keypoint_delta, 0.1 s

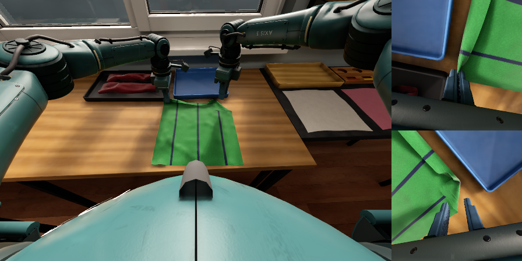R 109 364 475, 1 100 -1, 46 0 89, 28. L -122 405 494, 0 100 -1, 1 -1 -100, 2. Base. Head 0 52. Camera 434, 0 78 62, 100 0 0

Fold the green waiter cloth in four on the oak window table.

R496500499495500503505500497 L500500500500500504500500495
